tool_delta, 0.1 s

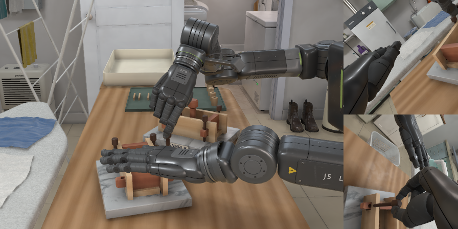R -9 341 815, -31 95 2, -23 -5 -97, 4, tips 16 33 124, 16 58 125, 7 45 63, -10 42 56, -22 41 51. L -39 397 652, -45 87 18, 81 49 -33, 29, tips 55 -104 74, 26 -141 101, 4 -155 100, -17 -145 97, -40 -123 85. Base. Camera 506, 0 35 94, 100 0 0

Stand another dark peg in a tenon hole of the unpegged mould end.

R502501506500499500496t501512496i502488496m500499501r500500500l501500500 L500500500500500500501i500497496m500500500l500500501
